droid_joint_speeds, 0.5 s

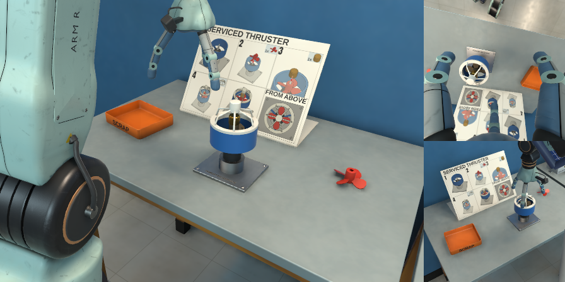R joints -36 -2 105 -7 68 -52, 320 216 271, 0 0 -100, 0 100 0, 142, tips 0 -82 147, 71 41 147, -71 41 147. Torso joints 188. Base. Camera -80 -374 521, 53 68 -51, 80 -60 2

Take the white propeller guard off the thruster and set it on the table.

[-0.01, 0.01, -0.01, 0.00, 0.00, 0.01, 0.00, 0.000, 0.000, 0.000, 0.000, 0.000, 0.000, 0.000, 0.000, 0.000, 0.000, 0.016, 0.032, 0.000]
